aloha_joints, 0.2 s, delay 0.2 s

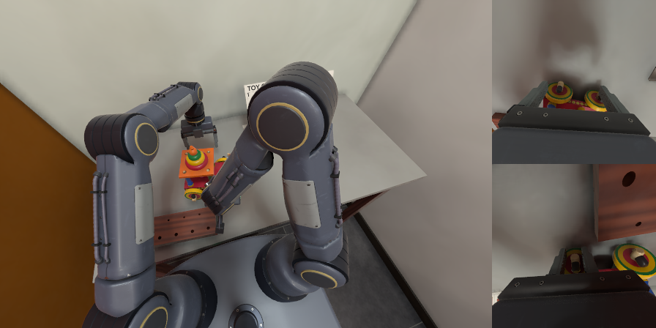R joints -50 40 -7 132 -76 31 128, 337 -31 30, 40 -9 -91, 23 97 0, 30. L joints -28 62 -12 55 -6 80 -159, 559 5 91, -16 3 -99, -7 -100 -2, 101. Torso joints 488. Base. Camera 41 -21 670, 54 -17 -82, -29 -96 0
[-0.484, 1.086, -0.202, 0.961, -0.112, 1.391, -2.779, 0.92, -0.877, 0.704, -0.113, 2.298, -1.324, 0.539, 2.232, 0.27, 0.488, 0.000, 0.000, 0.000]

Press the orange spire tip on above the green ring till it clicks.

[-0.491, 1.153, -0.156, 1.010, -0.145, 1.303, -2.867, 0.92, -0.877, 0.705, -0.115, 2.297, -1.328, 0.539, 2.234, 0.27, 0.488, 0.000, 0.000, 0.000]
